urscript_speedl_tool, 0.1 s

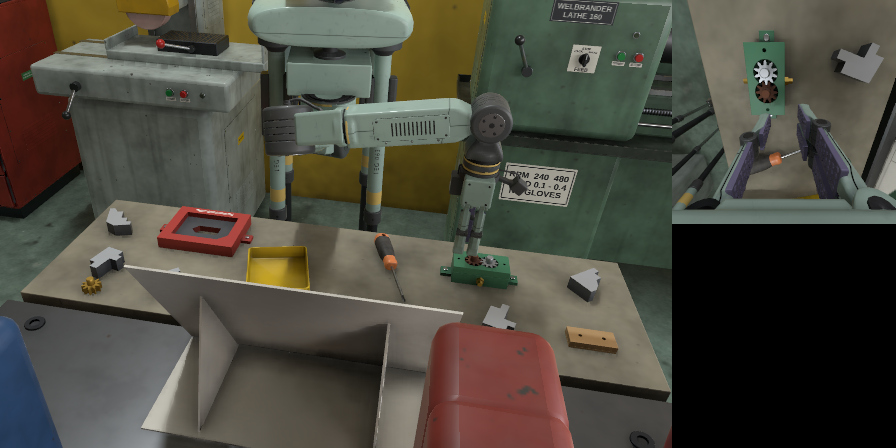R 269 588 882, -1 100 0, -18 0 -98, 34. Base. Camera 1594, 2 54 84, 100 -3 0

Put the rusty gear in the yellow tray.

speedl(in_tool([0.111, -0.072, 0.033, 0.00, 0.00, 0.00]), a=5)
rq_move(183)
set_base([0.000, 0.000, 0.00])
